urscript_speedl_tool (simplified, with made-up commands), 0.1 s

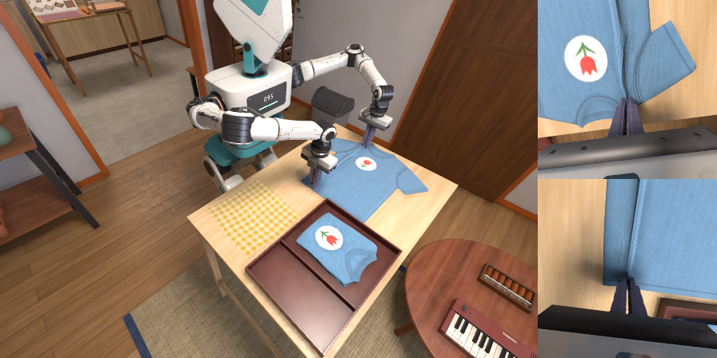R 183 730 676, 0 100 0, 68 0 -73, 5. L 464 730 936, 0 100 0, -68 0 73, 4. Base. Camera 1504, 0 72 70, 100 -1 0

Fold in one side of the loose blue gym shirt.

right: speedl(in_tool([-0.001, 0.003, -0.022, 0.00, 0.00, 0.00]), a=5)
right: rq_move(241)
left: speedl(in_tool([-0.003, -0.001, -0.021, 0.00, 0.00, 0.00]), a=5)
left: rq_move(255)
set_base([0.000, 0.000, 0.00])
